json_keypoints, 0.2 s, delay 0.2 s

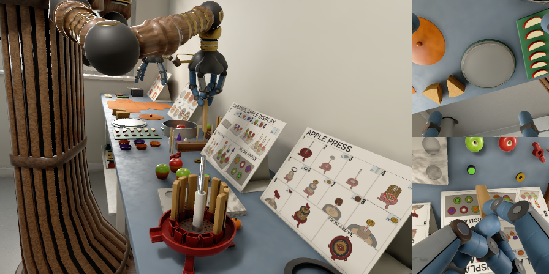R 535 -221 316, 6 17 -98, 41 90 18, 0, tips 0 34 119, 18 0 182, 0 19 181, 18 0 148. L 216 601 287, 0 0 -100, 71 -71 0, 195, tips 0 110 179, 110 0 179, 0 -110 179, -110 0 179. Base. Camera 495 -1229 479, 5 96 -28, 100 -2 9
{"right": {"points": [528.0, -241.3, 433.6, 530.8, -230.0, 313.8, 538.9, -212.1, 317.3], "thumb": [0.0, 34.1, 119.4], "index": [18.3, 0.0, 181.5], "middle": [-0.5, 18.6, 181.2], "ring": [18.0, 0.1, 147.5]}, "left": {"points": [215.9, 601.2, 406.6, 292.5, 524.7, 287.2, 140.4, 677.2, 286.1], "thumb": [0.0, 109.8, 178.8], "index": [109.8, 0.0, 178.8], "middle": [0.0, -109.8, 178.8], "ring": [-109.8, 0.0, 178.8]}, "base": [0.0, 0.0, 0.000]}

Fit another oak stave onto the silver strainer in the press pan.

{"right": {"points": [515.7, -341.3, 437.5, 516.4, -331.2, 317.5, 524.7, -313.3, 320.7], "thumb": [0.0, 34.2, 119.3], "index": [8.2, 7.1, 176.6], "middle": [7.2, 7.2, 175.5], "ring": [18.4, 0.2, 146.3]}, "left": {"points": [216.0, 601.0, 406.7, 292.4, 524.6, 287.1, 140.3, 677.1, 286.4]}, "base": [0.0, -0.1, 0.000]}
